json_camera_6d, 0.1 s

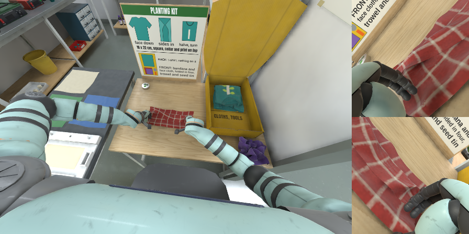R 73 55 721, 1 53 85, 5 -85 53, 33, tips 13 18 104, 17 63 105, 3 63 105. L -169 23 742, 1 53 85, -19 83 -52, 36, tips 12 -15 104, 18 -63 106, 4 -64 106. Base. Head 7 55. Camera 1442, 0 -53 -85
{"right": {"position": [0.073, 0.055, 0.721], "rotation": [-0.999, -0.038, 0.031, 0.048, -0.849, 0.526], "gripper": 0.033, "thumb": [0.013, 0.018, 0.104], "index": [0.017, 0.063, 0.105], "middle": [0.003, 0.063, 0.105]}, "left": {"position": [-0.169, 0.023, 0.742], "rotation": [0.982, 0.159, -0.106, -0.191, 0.832, -0.522], "gripper": 0.036, "thumb": [0.012, -0.015, 0.104], "index": [0.018, -0.063, 0.106], "middle": [0.004, -0.064, 0.106]}, "base": [0.000, 0.000, 0.000], "head": [0.116, 0.968]}

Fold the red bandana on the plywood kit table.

{"right": {"position": [0.073, 0.056, 0.723], "rotation": [-0.999, -0.037, 0.031, 0.048, -0.849, 0.526], "gripper": 0.033, "thumb": [0.013, 0.016, 0.104], "index": [0.018, 0.063, 0.105], "middle": [0.004, 0.063, 0.105]}, "left": {"position": [-0.170, 0.025, 0.744], "rotation": [0.982, 0.156, -0.106, -0.189, 0.832, -0.522], "gripper": 0.036, "thumb": [0.012, -0.015, 0.105], "index": [0.018, -0.064, 0.106], "middle": [0.004, -0.064, 0.106]}, "base": [0.000, 0.000, 0.000], "head": [0.116, 0.968]}
